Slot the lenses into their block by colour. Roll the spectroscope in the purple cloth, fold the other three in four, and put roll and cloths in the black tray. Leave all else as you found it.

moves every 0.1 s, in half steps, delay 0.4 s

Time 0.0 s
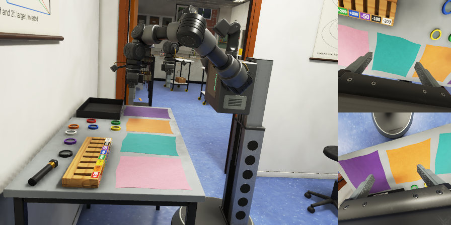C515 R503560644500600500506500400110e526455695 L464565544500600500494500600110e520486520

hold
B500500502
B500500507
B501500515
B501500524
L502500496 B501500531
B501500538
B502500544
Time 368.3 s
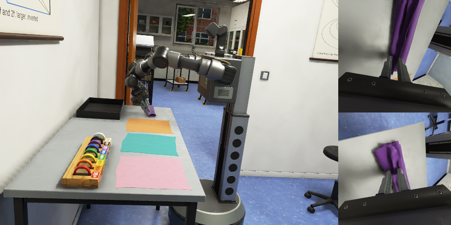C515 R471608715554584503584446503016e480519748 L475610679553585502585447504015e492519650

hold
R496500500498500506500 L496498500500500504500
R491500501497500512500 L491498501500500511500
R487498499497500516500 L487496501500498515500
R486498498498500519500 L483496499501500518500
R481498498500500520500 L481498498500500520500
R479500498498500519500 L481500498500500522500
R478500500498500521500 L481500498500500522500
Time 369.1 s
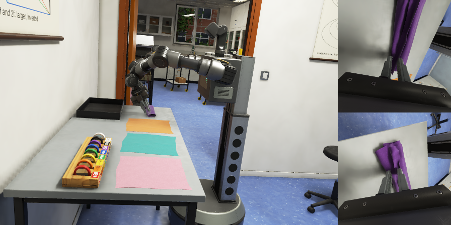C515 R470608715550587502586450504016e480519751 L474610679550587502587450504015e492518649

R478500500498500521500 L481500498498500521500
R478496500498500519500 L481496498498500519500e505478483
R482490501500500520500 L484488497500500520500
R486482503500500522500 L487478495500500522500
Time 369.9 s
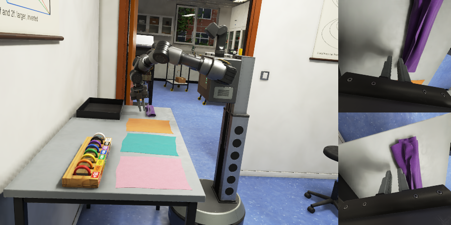C515 R461607715523597501597477505016e480514761 L466609678522597502597478504015e492511638

R505474515499500508504 L506470485499500506508
R507472518499500506500 L510470487499500506500
R509474519500500504503 L512472488499500506503
R509474519500500504500 L510472487
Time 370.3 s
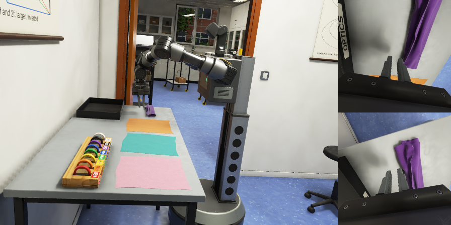C515 R460601717509600500599491505019e481508767 L464602677509600501600491504015e494505632

R508474517500500504500 L508472486500500504500
R507476514500500504500 L507476488500500504500
R506484511500500504500 L508482491498500504500
R501492507 L504490495
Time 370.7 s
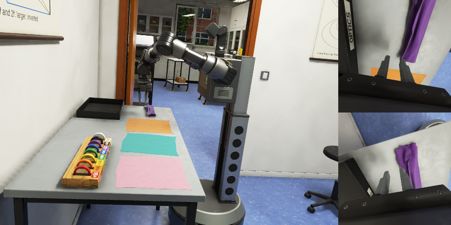C515 R461596720504600499600496505026e484503772 L466596674503600501600497504026e497499627

hold
R500500500
hold
hold
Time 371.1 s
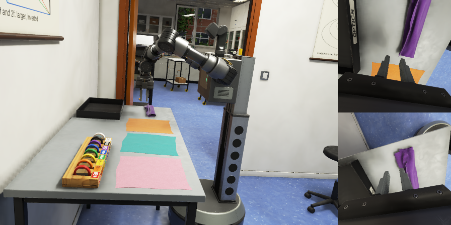C515 R463591723500600500600500505026e485499777 L468591671500600501600500504026e499495624

hold
hold
R502500501
hold
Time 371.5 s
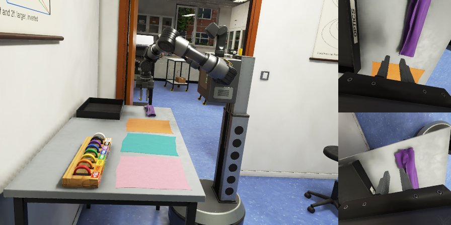C515 R463591724500600500600500505026e486499777 L468591671500600500600500504026e499495623

hold
R500498500
hold
R502498496 L502498494
R505496487 L505494487
R512492477 L512492477500498500500
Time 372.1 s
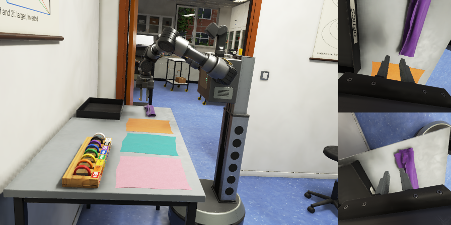C515 R463591724500600500600500505026e486499777 L468591671500600500600500504026e499495624

R518488468500498500500 L517490466e514484467
R521486461 L521486457500496500500e517480459
R521486457500498500500 L524484454
R522486453500498500500 L525484452500498500500
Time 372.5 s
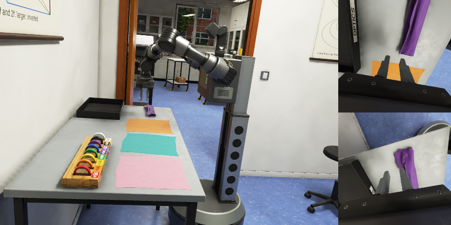C515 R464590723500600500600500505026e486499776 L468590670500600500600500504026e499494622

R522484453500496500500 L523484451500498500500
R521484455 L522484453500496500500
R522486459500498500500 L521486457
R519488467e507488468 L517488464500498500500
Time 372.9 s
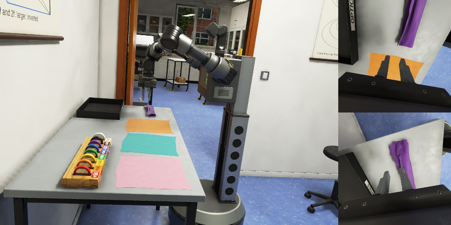C515 R468587715500600500600500506026e486497770 L472587662500600500600500506026e503491614

R513490475500498500500e508488475 L514492473498498499500
R507494483 L509494484
L503496493
hold
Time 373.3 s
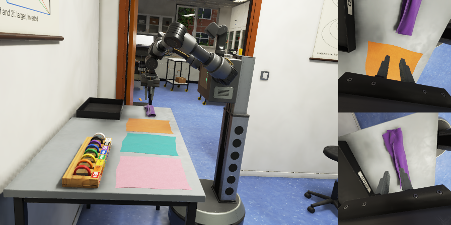C515 R472584705500600500600500508026e486495762 L477584651500600501600500508026e508488603

hold
hold
B500500502
B500500506
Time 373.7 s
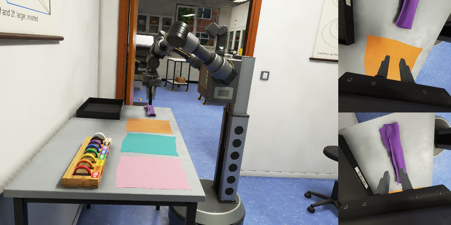C515 R474583701500600500600500509026e487493758 L479583647500600500600500509026e510487600

B500500513
B500500521
B500500528
R502500496 B500500534
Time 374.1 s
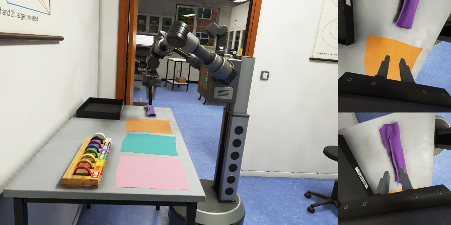C515 R474583701500600500600500509026e487494758 L479583647500600500600500509026e510487600

L503500499 B500500540
L503500499 B500500546
B500500552
L501500498 B500500557
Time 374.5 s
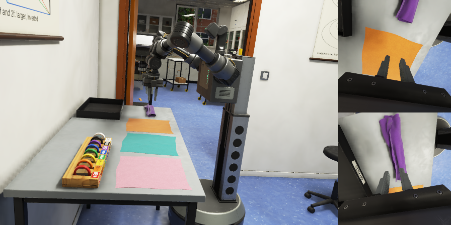C515 R474583694500600500599500515026e484494752 L482583641500600500599500515026e516487595

B500500563
B500500567
B500500571
R503498499 B500500574
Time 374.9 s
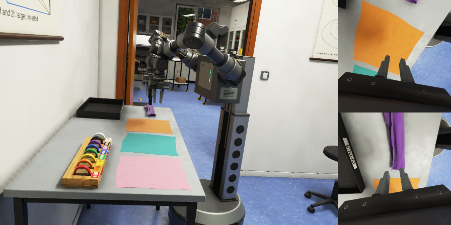C515 R476583677500600500596500528026e478494736 L492583626500600500596500528026e531488585

L503500499 B500500577
L503498499500498500500 B500500580
B500500582
B500500584
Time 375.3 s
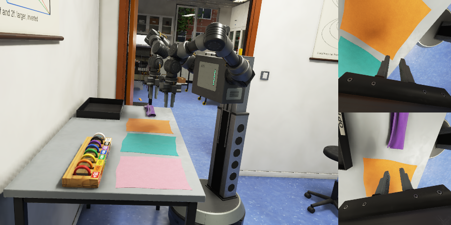C515 R484583654500600500588500547026e474494712 L509583606500600500588500547026e556488574

B500500584
R500500500 B500500584
B500500584
B500500583
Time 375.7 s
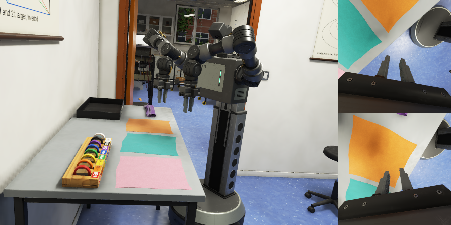C515 R499583628500600500575500566026e475494682 L535583588500600500574500567026e588488568

B500500581
L499500502 B500500580
B500500577
B500500572
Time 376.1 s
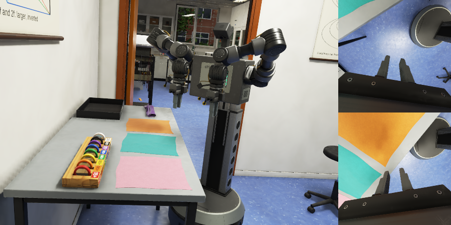C515 R520583606500600500555500583026e484494652 L566583576500600500554500584026e622488571

B500500569
B500500566
B500500560
B500500555
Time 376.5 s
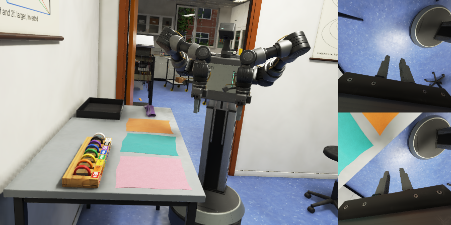C515 R546583590500600500534500594026e499494627 L597583573500600500532500595026e653488581

R497500501 B500500549
B500500545
L497500501 B500500538
B500500532
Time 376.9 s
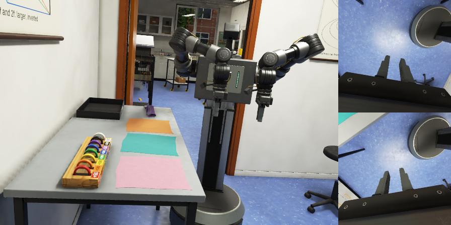C515 R569583583500600500514500599026e516494609 L623583576500600500513500599026e676488595

L498500499500502500500 B500500525
R497500501 B500500518
L496500498 B500500511
hold
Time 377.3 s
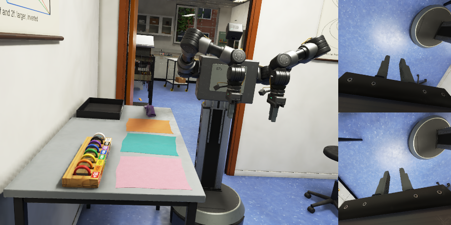C515 R585583580500600500500500600026e529494599 L639583580500600500499500600026e690488607

B503500501
B509500499
B516500499
R500502496 L502502496 B522500499
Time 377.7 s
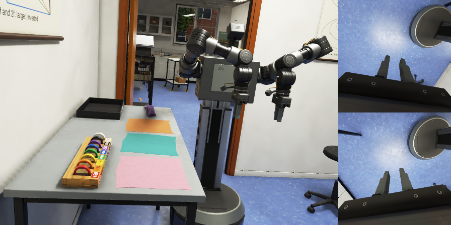C515 R592583580500600500495500600026e535494595 L646583583500600500494500600026e695488612

B529500500
B535500500
B540500500
B545500499
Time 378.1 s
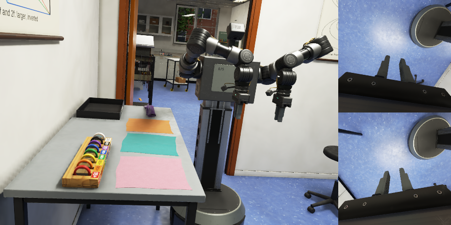C515 R593583577500600499494501600026e536494591 L646583580500600500494500600026e695488609

B550500499
B555500500
B560500500
B563500500
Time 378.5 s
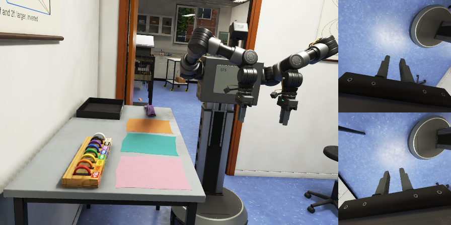C515 R593583562500600500494500600026e536494577 L647583565500600500494500600026e696488594

B566500499
B568500499
B571500499
B572500500
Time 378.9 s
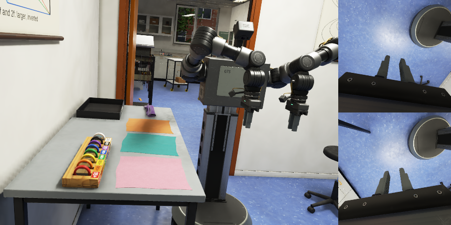C515 R594583538500600500495500600026e538494553 L648583541500600500494500600026e697488570

B572500500
B573500500
B573500499
B571500499
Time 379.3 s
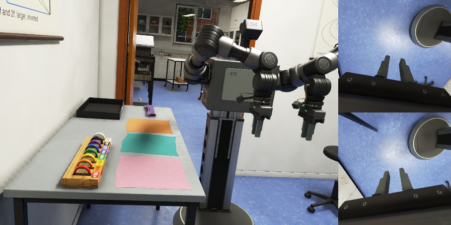C515 R596583508500600500495500600026e539494523 L650583512500600500494500600026e699488540

B570500500
L499498502 B568500500
B564500499
B561500499
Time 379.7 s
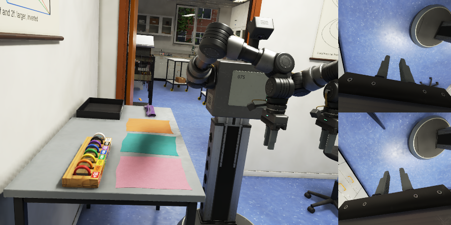C515 R598583476500600500495500600026e541494492 L651583479500600500494500600026e700488509

B559500500
B554500500
B549500500
B544500500
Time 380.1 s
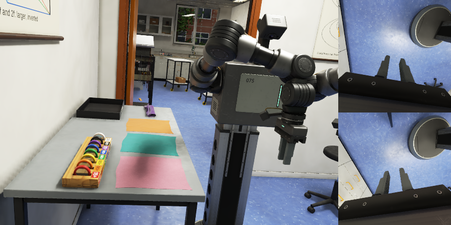C515 R599583446500600500495500600026e542494462 L653583449500600500494500600026e702488479

B538500500
B533500499
B527500499
B520500500
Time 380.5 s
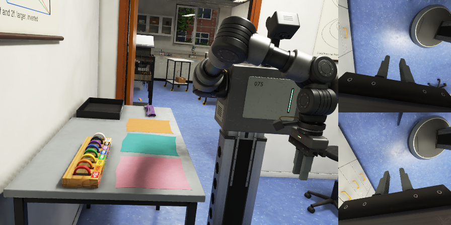C515 R600583422500600500495500600026e543494438 L654583425500600500495500600026e703488455

B513500500
B507500500
B502500499
B500500495
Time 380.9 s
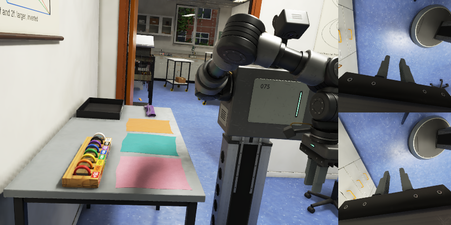C515 R601583408500600500495500600026e544494424 L654583411500600500495500600026e703488440

B500500488
B500500480
B500500473
L496500498 B500500467
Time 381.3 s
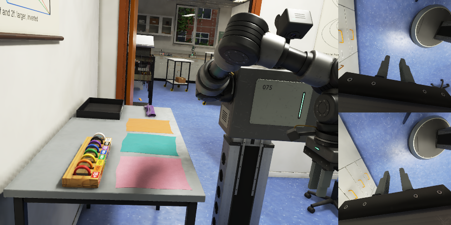C515 R601583404500600500495500600026e544494420 L655583407500600500495500600026e704488436

R497500501 B500500462
B500500456
B500500450
B500500445
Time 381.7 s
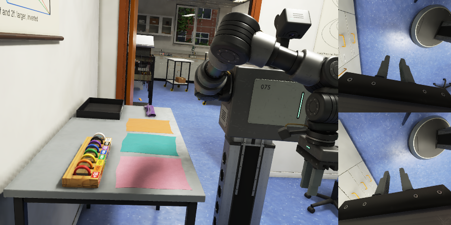C515 R594583405500600500501500600026e538494424 L648583405500600500500500600026e699488431

R497498501 B500500441
L497498501 B500500436
B500500432
R499500502 B500500428
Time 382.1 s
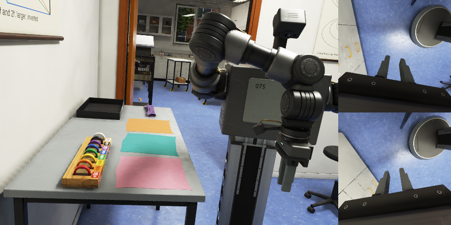C515 R578583407500600500514500599026e525494433 L632583400500600500513500599026e685488419

B500500424
L499500502 B500500422
B500500420
B500500417
